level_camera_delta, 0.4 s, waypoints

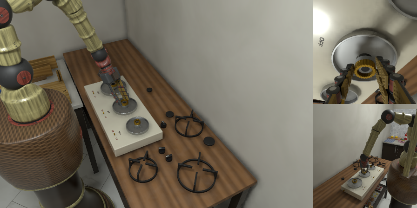R -197 888 1066, 36 90 -24, 55 0 83, 42. Base. Camera 1008, -1 66 76, 100 1 0

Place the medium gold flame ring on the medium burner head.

R500500500500500500515 B500500500
